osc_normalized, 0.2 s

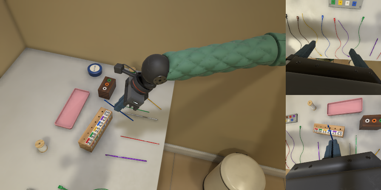R 729 -458 131, 47 28 -84, 35 -93 -11, 3. L 680 -41 184, 0 0 -100, 0 -100 0, 110. Camera 539 -90 753, 17 -58 -80, -93 -37 7

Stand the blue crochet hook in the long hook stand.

[0.077, 0.057, 0.075, 0.077, -0.218, 0.057, 1.00, 0.000, 0.000, 0.000, 0.000, 0.000, 0.000, -1.00]
